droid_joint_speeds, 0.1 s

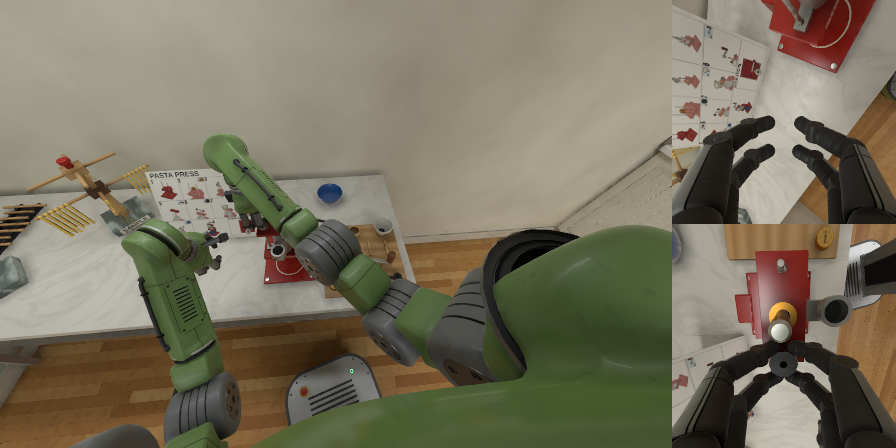R joints -28 28 59 23 56 -143 -82, 569 57 286, 0 0 -100, -97 26 0, 8, tips 19 -12 146, 18 12 146, -18 7 146, -18 -8 145. L joints 2 -24 64 89 135 127 138, 523 214 261, 45 2 -89, -89 -10 -45, 21, tips 18 19 147, 18 -18 146, -18 -18 146, -18 18 146. Torso joints 799. Base. Camera 103 -23 836, 56 -20 -81, -34 -94 0

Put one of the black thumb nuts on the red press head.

[0.01, -0.03, -0.05, 0.05, -0.05, 0.06, -0.06, 1.00, 0.000, 0.000, 0.000, 0.000, 0.000, 0.000, 0.000, 0.000, 0.000, 0.000, 0.000, 0.000, 0.00, 0.00, 0.00, 0.00, 0.00, 0.00, 0.00, 0.83, 0.000, 0.000, 0.000, 0.000, 0.000, 0.000, 0.000, 0.000, 0.000, 0.000, 0.000, 0.000, 0.000, 0.000, 0.000, 0.00]
